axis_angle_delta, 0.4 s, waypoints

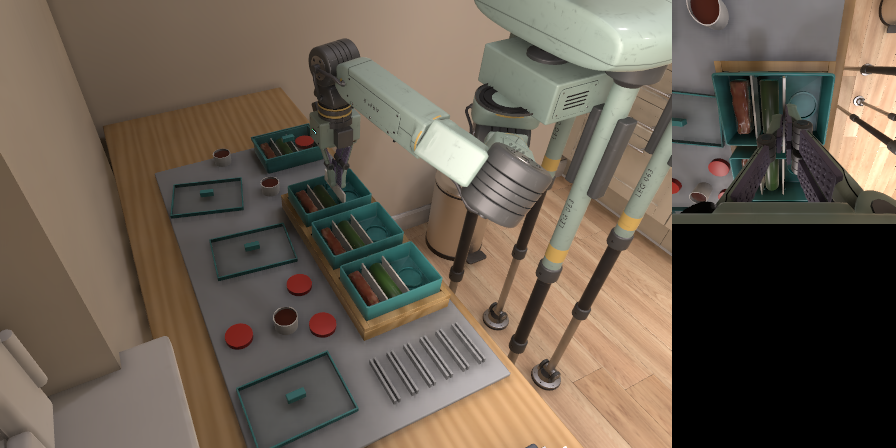R 556 -94 107, 0 0 -100, -100 0 0, 2. Base. Camera 897 640 715, -31 -67 -67, -90 43 0

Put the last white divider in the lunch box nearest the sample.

position: 0.0 0.0 -1.0; rotation: 0.70 -0.67 0.25 0.2; gripper: 0.0
base: 0.0 0.0 0.0
